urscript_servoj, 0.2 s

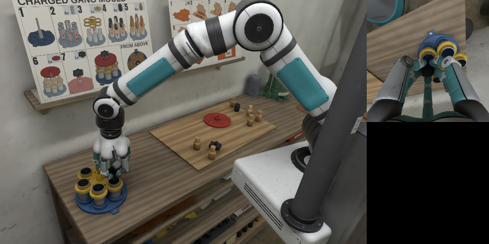R joints -61 38 92 -6 48 34, 368 511 132, 9 -1 -100, 86 50 7, 24, tips 0 -19 146, 19 -7 147, 12 16 147, -12 16 146, -18 -6 147. Torso joints 740. Base. Camera -305 629 723, 76 -40 -52, -42 -90 7
servoj([-1.0594, 0.6614, 1.6008, -0.1057, 0.8422, 0.6009])
rq_move(217)
set_thumb([0.000, -0.019, 0.146])
set_index([0.019, -0.007, 0.147])
set_middle([0.012, 0.016, 0.147])
set_ring([-0.012, 0.016, 0.146])
set_little([-0.018, -0.006, 0.147])
set_torso([0.740])
set_base([0.000, 0.000, 0.0000])

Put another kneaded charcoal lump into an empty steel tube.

servoj([-1.0598, 0.6808, 1.6043, -0.1080, 0.8190, 0.6043])
rq_move(241)
set_thumb([0.000, -0.011, 0.142])
set_index([0.005, -0.003, 0.140])
set_middle([0.005, 0.004, 0.141])
set_ring([-0.006, 0.007, 0.141])
set_little([-0.005, -0.001, 0.139])
